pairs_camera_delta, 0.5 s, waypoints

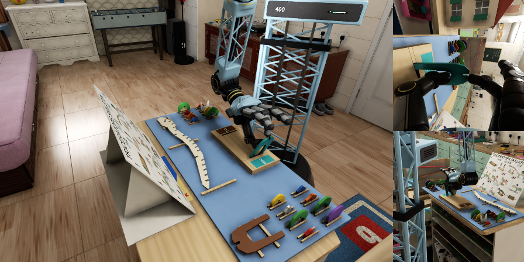R 219 30 756, 41 77 -49, 13 -58 -80, 33, tips 0 -28 158, 30 95 176, 0 29 160, -30 96 175. Base. Camera 1348, -1 -83 -56

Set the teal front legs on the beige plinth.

position x=-8 y=-10 z=+10 rotation rx=-10.8 ry=+3.3 rz=-4.8 grip=-15 thumb thumb_x=+0 thumb_y=+16 thumb_z=-9 index index_x=+0 index_y=+0 index_z=+0 middle middle_x=+0 middle_y=-25 middle_z=-13 ring ring_x=+0 ring_y=+0 ring_z=+0 | base forward=+0 left=+0 turn_left=+0.0
